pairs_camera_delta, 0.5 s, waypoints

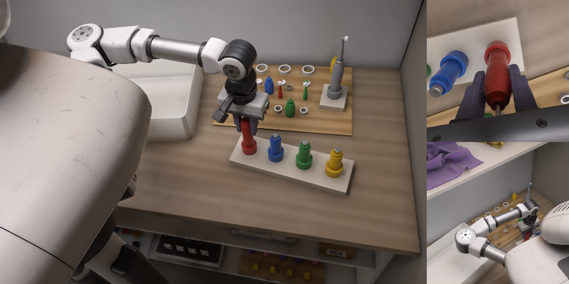R 86 -35 889, 16 60 79, -90 -24 37, 28. Base. Camera 800, -16 -60 -78

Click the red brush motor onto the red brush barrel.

position x=-2 y=-5 z=-7 rotation rx=-0.4 ry=-0.1 rz=+0.0 grip=-28 | base forward=+0 left=+0 turn_left=+0.0
